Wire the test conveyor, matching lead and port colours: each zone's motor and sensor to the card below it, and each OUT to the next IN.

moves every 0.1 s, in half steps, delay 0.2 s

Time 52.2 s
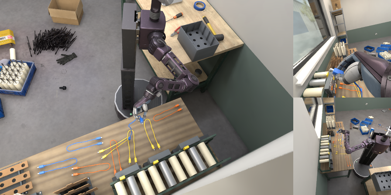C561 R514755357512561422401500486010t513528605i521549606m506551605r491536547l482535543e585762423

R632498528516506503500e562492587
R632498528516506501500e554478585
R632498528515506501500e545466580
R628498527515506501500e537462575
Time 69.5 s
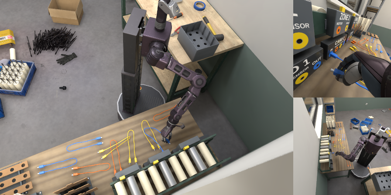C561 R564854361523590463415500448010t512527604i519550605m505550605r492536547l482535543e600773434

R518512470
R513504473
R507498484
hold
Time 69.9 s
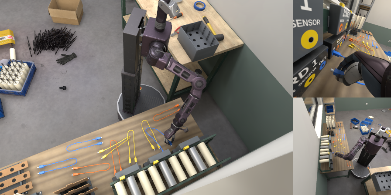C561 R568856357519590461410500457010t512527604i519550605m505550605r492536547l482535543e599770428

hold
hold
hold
hold
R499500504
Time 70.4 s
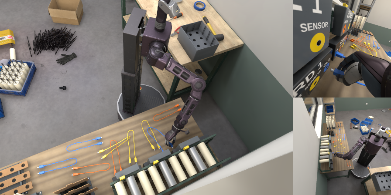C561 R569856355519590461410500456010t512527604i519550605m505550605r492536547l482535543e598769426

hold
hold
R497498501
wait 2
R502498492500506500500
R507498484500510500500
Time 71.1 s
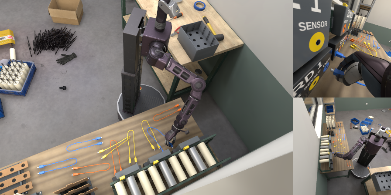C561 R569857355519590461410500456010t512527604i519550605m505550605r492536547l482535543e598769426

R507498484
R504498489
R502498492
R504498495
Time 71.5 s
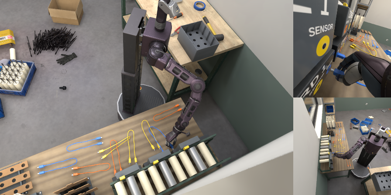C561 R570857352517590460408500460010t512527604i519550605m505550605r492536547l482535543e597768422

hold
hold
Rt501514496m500493497
Rt501513496
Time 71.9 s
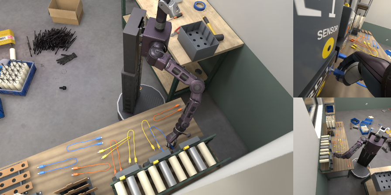C561 R571856351517590460408500460010t512527604i519550605m505550605r492536547l482535543e596768421

Rt502515495i499493498m500492496
R503500499498500499500t503523490i499489496m499488494
R506502496497500497500t503524489i498488495
R509502492493500496500t504525489i498487495m499487493
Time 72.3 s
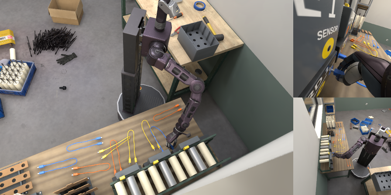C561 R571857351517590460408500460010t512527604i520549605m506550605r492536547l482535543e596768421

R511502491491500495500m499486493
R514500490491500495500
R514500488491500495500
R515500486492498498500
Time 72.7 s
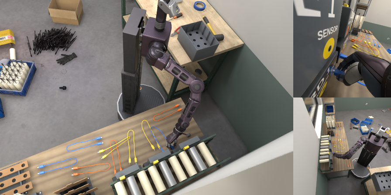C561 R571857350519588456408500461009t510528603i520549605m504550605r492536547l482535543e596771423

R515502486492498498500
hold
Ri498486495m501487494
hold
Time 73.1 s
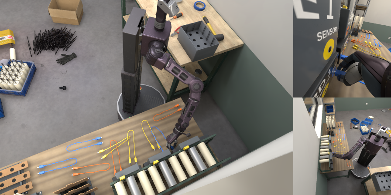C561 R572857349520585452408499461009t508528603i520549605m503551605r492536547l482535543e596773425

hold
hold
R510502501506498500500t509530486i496484493m499483492
R508502509513498504500t509531485i496483492
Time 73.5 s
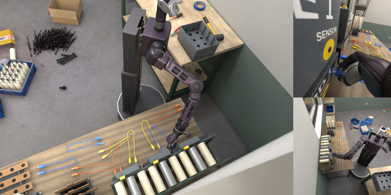C561 R572857349520585452408499461008t507528603i521548605m505551605r492536547l482535543e596773425

R508504509t508531484m498482491
Ri495482491
R513502500497498497500
R516502495493498496500
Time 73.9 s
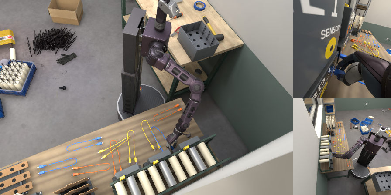C561 R571857349518588457408499461008t510529603i524548605m509551605r492536547l482535543e596770422

R516502490491498495500
R516504488491498495500
R518504489493498496500
R519504487495498496500
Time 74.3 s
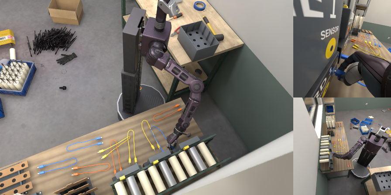C561 R572857349519586453408499461008t507529603i516549605m508550605r492536547l482535543e596772424

hold
hold
hold
R518506489
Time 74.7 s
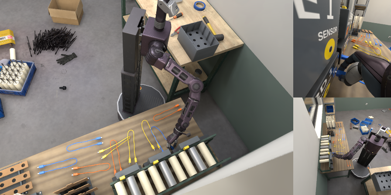C561 R572857348520584450408499462008t504529603i516549605m508550605r492536547l482535543e596774425

R518508489
R518508489497496497500
R519510487
R520510485497498497500
R522510484497498497500
hold
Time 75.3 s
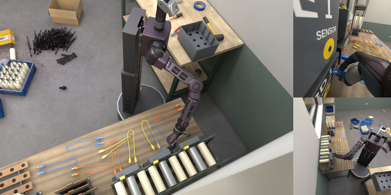C561 R572857348520584449408499461008t504529603i516549605m507550605r492536547l482535543e596775426

hold
R513510498t509524490i501485494m497487494
R506510513497498497500t503509498i501495499m499495499
R501512521489506494500t499499500i499501500m500501500
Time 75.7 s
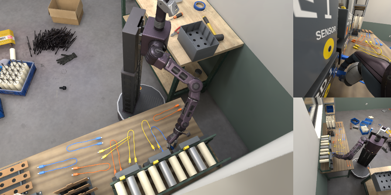C561 R572857348521583448408499462008t504529602i516549605m507550605r492536547l482535543e596776426

R495512528482514492500t498497500i499502500m501502500
R491510535478520491500t498495500i499503500m501503499
R486504537473522491500t503494501i500504499m499503499r500500503l500499503
R483502534473522491500t506496501i501503499r500499503
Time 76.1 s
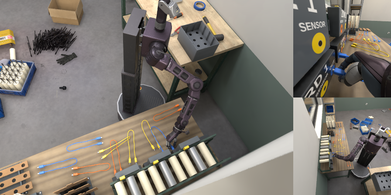C561 R572858351521577440405500467013t504527603i517552606m507554606r492536547l482535543e597780433

R484502529477520494500t507498501m499501500r500498506l501498505e493528534
R491502516486514498500i502501500m499500500r500500504l500500503e495514515
Rr500500503e497506501
R499500502498502499500t502500500i502501500r500500502l500500501
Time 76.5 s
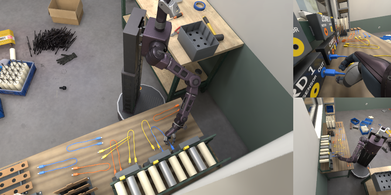C561 R569858357514565425402500482021t510523604i518555605m506557605r492534551l482533547e597788443

Rl500500501
Rr500500502
R501500503t500504500i500497500m500495500r500499502l501499502
R501504503
R502504501i500497500m500495500
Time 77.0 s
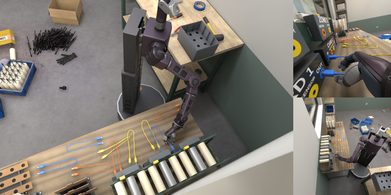C561 R568859357513564424401500483021t513523604i520556605m506557605r492534554l482534548e596788444

R503502499t500503500i500496500m500495500e499496489
R503498497m500495500e501494484
R504494493t500503500i500496500m500495500
R505492491t500503500i500496500m500495500
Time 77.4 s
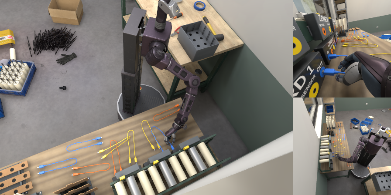C561 R569860357513564424401500483011t513527604i520552605m506550605r492533556l482533550e596788442

R508494490t500503500i500496500m500495500
R508498490t500503500i500496500m500495500
R510498489i500499500m499497499
R510500489t503511497i499493498m499493497r500500498l500500498
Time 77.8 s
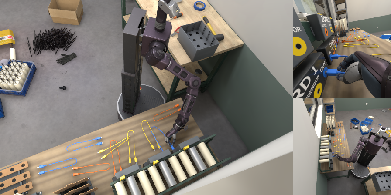C561 R570859355513564424401500483005t512530604i520548605m506545606r492533556l482533550e596787441

Rt505519493i498489496m499490494r500500497
Rt506520492i498487495m499488493
Rr500500497l501500498
Ri497488495m498489494
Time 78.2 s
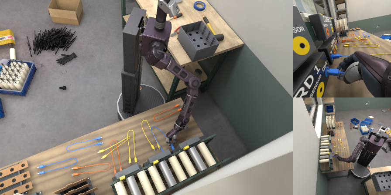C561 R571859354513564424401500483002t509532604i520549606m506545606r492533554l482533549e596787440

Rr500500498l501500498
R503498490r500500498l500500498
R503496490
R501496490r500500498l500500498
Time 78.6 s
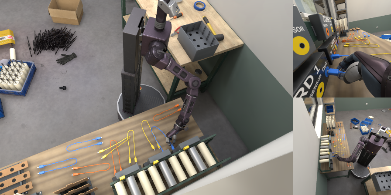C561 R571859354513564424401500483001t509532603i521548606m507544606r492533552l483533547e596787440

R502496488
R504496489
R504496487r499501499l500501499
hold
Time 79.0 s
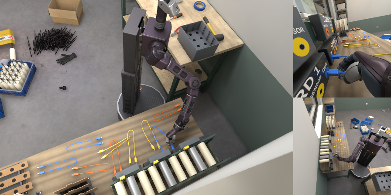C561 R570858354513564424401500483001t508533603i521548605m506544606r492533549l483533544e596787439

hold
hold
R509498490t508517493r500501499l500501499
R509496490
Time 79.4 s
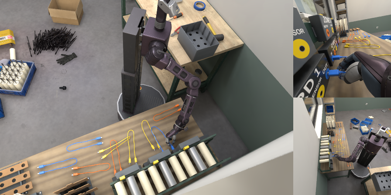C561 R570858353513564424401500483000t507534603i521548605m506544606r491534549l482534544e596786439

R509496490
R511496491
R512496489
R513496487
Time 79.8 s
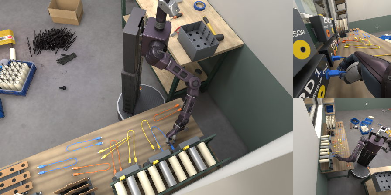C561 R570857353512564424401500484000t506534602i521548605m506544606r492535548l482535543e596786439

hold
hold
hold
hold
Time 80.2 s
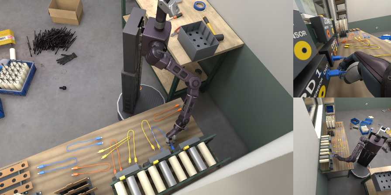C561 R570857353512565425401500484000t506534602i521547605m506544605r492535548l482535543e597785439

hold
hold
hold
hold
hold
hold
R513498487
R515498486
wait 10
R516500484
hold
R516500482
hold
hold
